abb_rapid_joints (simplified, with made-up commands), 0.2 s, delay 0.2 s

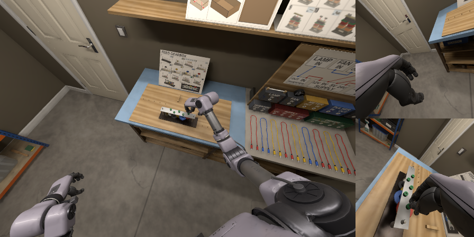R joints 17 16 92 34 -76 -29, 560 -316 153, 0 0 -100, 87 50 0, 0, tips 15 42 124, 21 51 126, 5 49 125, -11 40 65, -27 38 59. L joints -9 36 122 26 -72 19, 440 390 206, 0 0 -100, -100 0 0, 44, tips 15 -18 124, 23 -76 126, 5 -76 125, -13 -76 122, -34 -77 109. Torso joints 797. Base. Head -29 62. Camera 216 -32 871, 41 -23 -88, -49 -87 0
T_ROB_R: MoveAbsJ [17.5,15.9,91.6,34.1,-76.2,-28.7], v10, fine, tool0;
T_ROB_R: g_MoveTo 0.0;
T_ROB_R: Set_thumb [14.9,42.0,123.8];
T_ROB_R: Set_index [20.8,51.2,125.5];
T_ROB_R: Set_middle [5.0,49.2,124.5];
T_ROB_R: Set_ring [-11.3,39.8,65.5];
T_ROB_R: Set_little [-27.1,37.8,58.5];
T_ROB_L: MoveAbsJ [-8.6,36.3,122.1,25.6,-72.2,19.2], v10, fine, tool0;
T_ROB_L: g_MoveTo 43.7;
T_ROB_L: Set_thumb [14.8,-17.5,124.3];
T_ROB_L: Set_index [23.1,-76.4,125.6];
T_ROB_L: Set_middle [5.0,-76.0,125.2];
T_ROB_L: Set_ring [-13.4,-76.2,121.7];
T_ROB_L: Set_little [-34.3,-76.9,109.5];
Set_torso [796.9];
Set_base [0.0,0.0,0.0];
Set_head [-29.3,61.9];

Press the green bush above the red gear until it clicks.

T_ROB_R: MoveAbsJ [17.2,15.7,90.3,34.1,-74.9,-29.5], v50, fine, tool0;
T_ROB_R: Set_thumb [15.7,43.8,122.4];
T_ROB_R: Set_index [20.7,49.1,124.3];
T_ROB_R: Set_middle [5.0,48.3,124.9];
T_ROB_R: Set_ring [-11.4,39.9,60.2];
T_ROB_R: Set_little [-27.1,37.8,55.2];
T_ROB_L: g_MoveTo 43.9;
T_ROB_L: Set_thumb [14.4,-16.9,124.1];
T_ROB_L: Set_index [23.5,-76.4,125.7];
T_ROB_L: Set_ring [-13.6,-76.0,121.7];
T_ROB_L: Set_little [-34.7,-76.6,109.5];
Set_head [-29.2,61.8];
